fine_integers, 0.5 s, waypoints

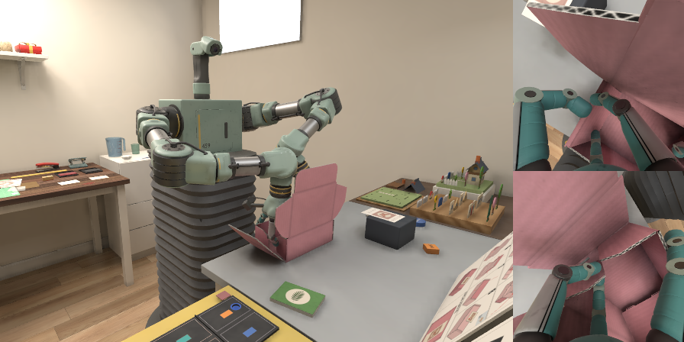R 487 -71 837, -9 3 -100, -30 95 6, 60, tips 0 -4 143, 86 50 137, -9 6 145. L 519 117 885, 40 31 -86, 80 -58 15, 60, tips 0 -6 143, 17 -9 108, -74 -50 143. Base. Camera 1033 -678 1236, -70 67 -22, 69 72 1
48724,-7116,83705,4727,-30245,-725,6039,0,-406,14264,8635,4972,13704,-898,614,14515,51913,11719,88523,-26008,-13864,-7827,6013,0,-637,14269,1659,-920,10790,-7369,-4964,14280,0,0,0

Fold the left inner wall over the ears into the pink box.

48832,-7251,82817,4787,-30216,-664,4443,0,63,14031,7658,4448,14379,3,2,14024,51768,11857,88123,-26349,-14862,-6392,4428,0,58,14675,1668,-932,10800,-6997,-4788,14467,17,-21,-5
